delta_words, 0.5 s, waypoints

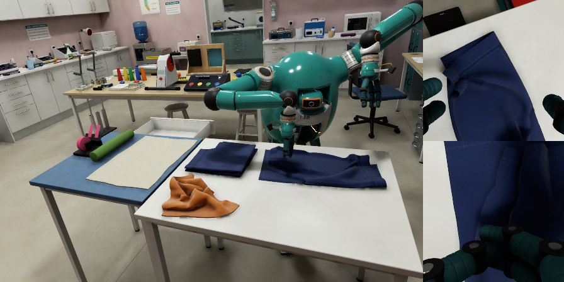R 256 577 1061, -1 100 -3, 37 3 93, 0, tips 0 4 136, 12 -4 140, -12 -4 140. L 559 385 1052, -7 94 -35, -71 -29 -65, 92, tips 0 55 146, 12 -55 147, -12 -53 147. Base. Camera 1476, -4 41 91, 99 10 0

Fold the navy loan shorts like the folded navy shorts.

R right 33 up 23 near 31 tipaway 1 ccw 14 open 28t500474508i500525509m500525509 L right 15 down 24 away 9 tipaway 6 ccw 19 tipleft 4 close 4t500499500i500504499m500502500 B500500500
